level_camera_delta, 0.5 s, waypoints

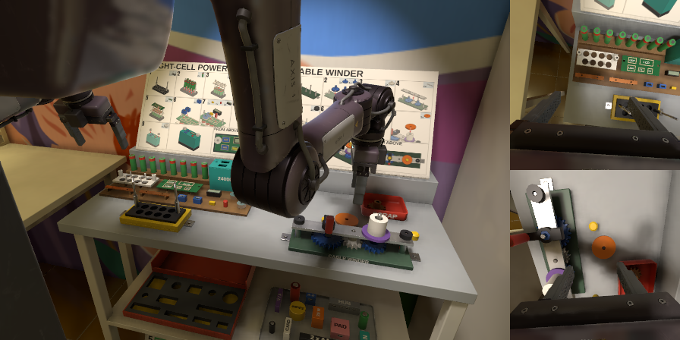R 242 355 636, 0 100 -1, 24 0 97, 70. L -380 273 731, 7 94 34, 98 0 -19, 110. Base. Camera 457, 0 43 90, 100 -1 0

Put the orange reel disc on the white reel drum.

R494559524501500500500 L500500499 B500500500
